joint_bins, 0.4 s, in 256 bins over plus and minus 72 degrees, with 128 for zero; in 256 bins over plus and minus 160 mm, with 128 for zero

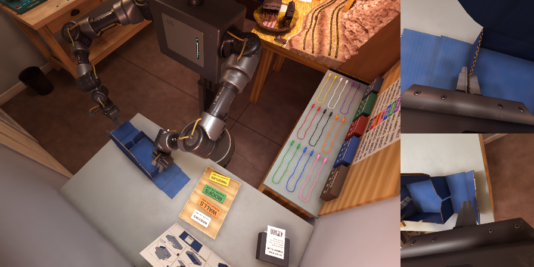R joints 73 42 -104 100 -48 -14 -38, 504 -224 104, 16 28 -95, 2 -96 -28, 0. L joints 71 13 -122 88 -42 -42 -23, 532 113 24, 45 -2 -89, -3 -100 1, 3. Torso joints 926. Base. Camera 663 536 1088, -36 -32 -88, -63 78 -3

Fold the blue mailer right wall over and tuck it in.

119 140 131 109 146 160 101 0 128 128 128 128 128 128 128 1 128 128 128 128
